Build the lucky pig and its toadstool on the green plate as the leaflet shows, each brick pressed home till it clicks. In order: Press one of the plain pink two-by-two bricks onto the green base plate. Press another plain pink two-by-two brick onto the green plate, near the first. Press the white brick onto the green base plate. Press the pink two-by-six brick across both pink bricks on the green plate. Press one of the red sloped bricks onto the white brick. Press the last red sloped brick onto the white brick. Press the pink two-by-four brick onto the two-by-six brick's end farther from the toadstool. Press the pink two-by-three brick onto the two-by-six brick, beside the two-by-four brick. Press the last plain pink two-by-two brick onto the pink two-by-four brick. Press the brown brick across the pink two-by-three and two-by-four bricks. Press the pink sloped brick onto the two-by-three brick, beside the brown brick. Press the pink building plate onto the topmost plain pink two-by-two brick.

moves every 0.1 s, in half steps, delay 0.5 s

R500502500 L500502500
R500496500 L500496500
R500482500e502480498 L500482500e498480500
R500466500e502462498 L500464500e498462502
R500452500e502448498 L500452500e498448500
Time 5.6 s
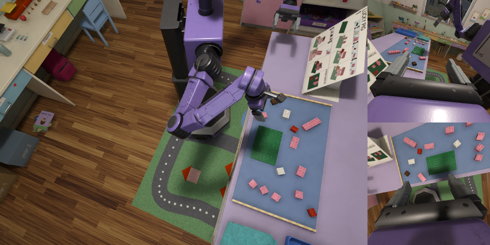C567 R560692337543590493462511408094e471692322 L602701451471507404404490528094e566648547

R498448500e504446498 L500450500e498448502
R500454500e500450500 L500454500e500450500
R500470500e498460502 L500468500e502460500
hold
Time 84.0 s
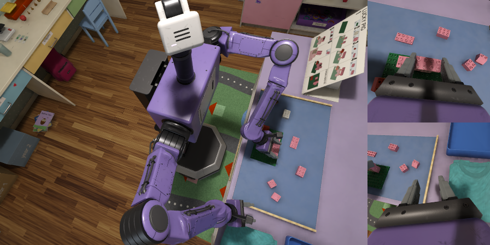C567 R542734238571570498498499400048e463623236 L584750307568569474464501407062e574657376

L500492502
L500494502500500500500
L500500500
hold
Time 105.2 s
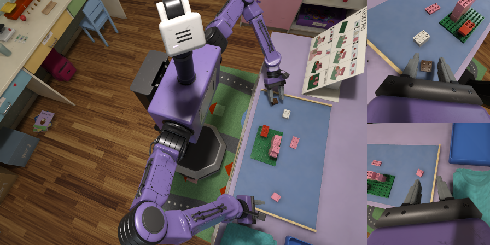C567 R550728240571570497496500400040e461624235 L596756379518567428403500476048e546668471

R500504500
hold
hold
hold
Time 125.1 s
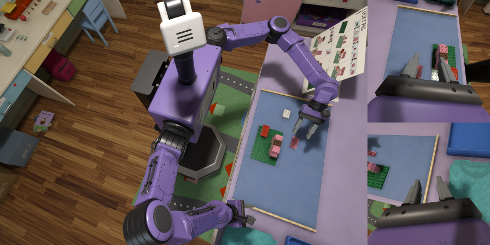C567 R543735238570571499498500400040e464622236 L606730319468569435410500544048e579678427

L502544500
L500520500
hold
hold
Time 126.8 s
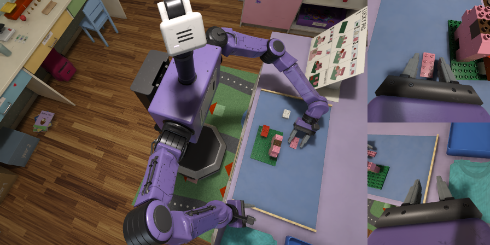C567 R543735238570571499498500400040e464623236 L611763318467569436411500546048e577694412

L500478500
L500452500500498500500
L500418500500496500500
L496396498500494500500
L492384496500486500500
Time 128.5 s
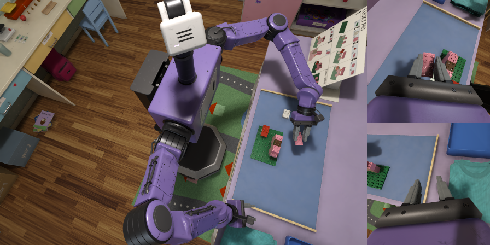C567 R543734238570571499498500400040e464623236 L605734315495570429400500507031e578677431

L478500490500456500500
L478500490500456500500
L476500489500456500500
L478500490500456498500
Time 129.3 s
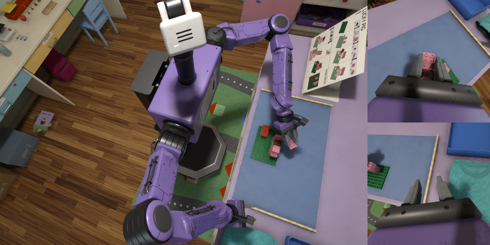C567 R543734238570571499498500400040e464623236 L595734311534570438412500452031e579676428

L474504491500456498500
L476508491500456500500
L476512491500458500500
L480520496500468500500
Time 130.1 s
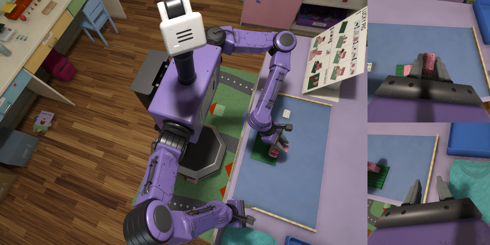C567 R543735238570571499498500400040e464622236 L586734308563570465451500413031e582677405

L498510500500500500500
hold
hold
hold
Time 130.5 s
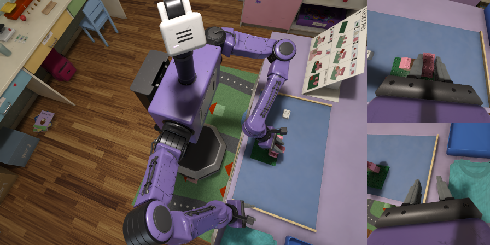C567 R543735238570571499498500400040e464622236 L584739307567570473463500407031e581679396

L502504500
L504508500
L502512500
L502514500
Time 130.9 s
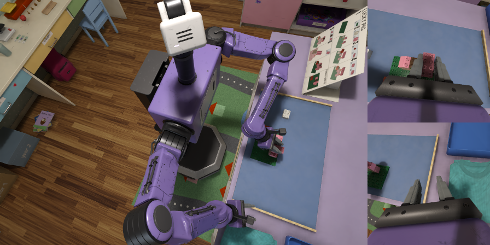C567 R543735238570571499498500400040e464622236 L584740307567570473463500407031e580680395

L500514500
L500516500502500500500
L500522502504500502500
L500526502504500504500
hold
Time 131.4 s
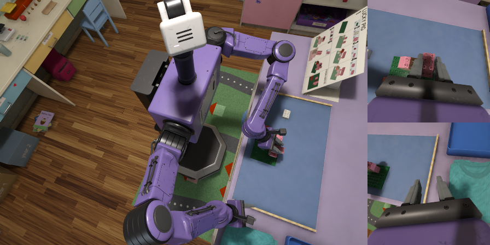C567 R543735238570571499498500400040e464623236 L584741307567570473463500407031e580681395

hold
hold
L500512502502500502500
L500504502500500502517
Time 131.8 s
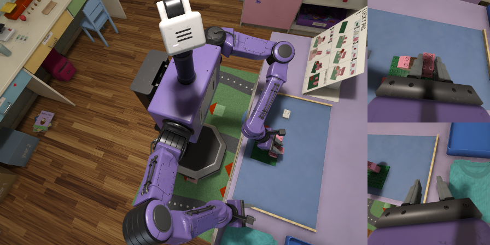C567 R543734238571571499498500400040e464622236 L584743307567569474463500407031e580681395

L500502500
hold
L500500500500500500500
L500498502
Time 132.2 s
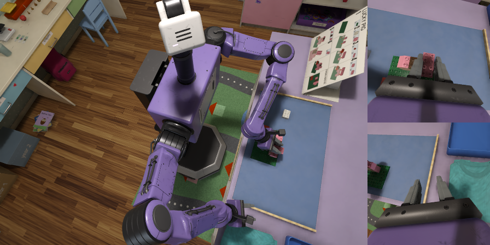C567 R543734238571571499498500400040e464623236 L584743307567569473463500407031e580682395

L500476500
L500450502
L498426506
L496418516500500500540
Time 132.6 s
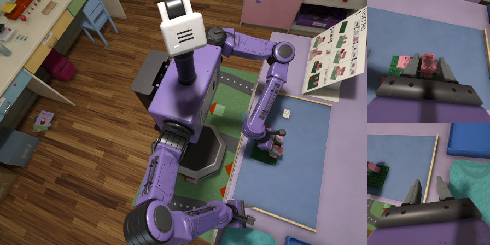C567 R543735238570571499498500400040e464623236 L584743307567570473463500407048e580682395

L491416534500500500540
L487422548500500500535
L485440556
L487460552
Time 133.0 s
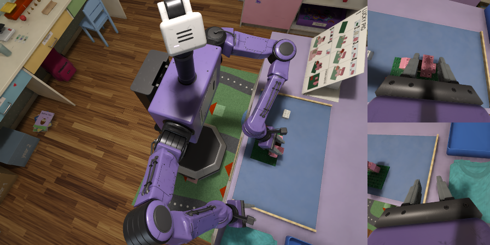C567 R543735238570571499498500400040e464622236 L584737307567569473463500407048e581679396

L491482536
L496494516
hold
hold
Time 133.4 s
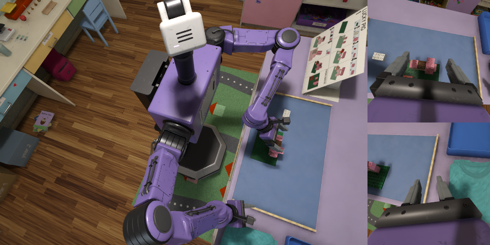C567 R543735238571571499498500400040e464623236 L582722313567569473463500407094e582670401

hold
hold
hold
hold
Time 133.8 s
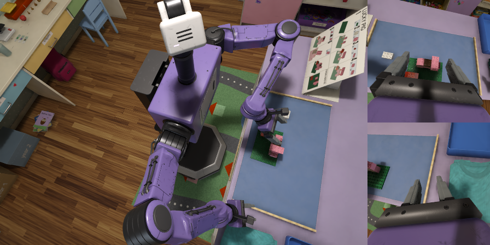C567 R543734238571571499498500400040e464623236 L581718319567569473463500407094e582666407

hold
hold
hold
hold
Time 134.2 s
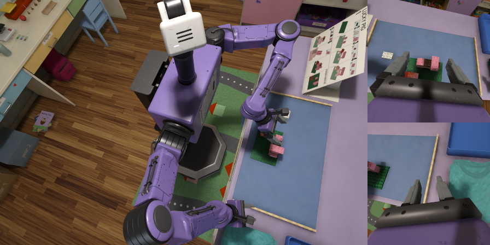C567 R543734238570571499498500400040e464622236 L581718319567569473463500407094e582666407

hold
hold
hold
hold
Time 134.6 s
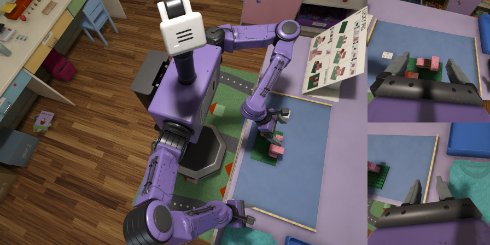C567 R543735238570571499498500400040e464622236 L581718319567569473463500407094e582666407

done
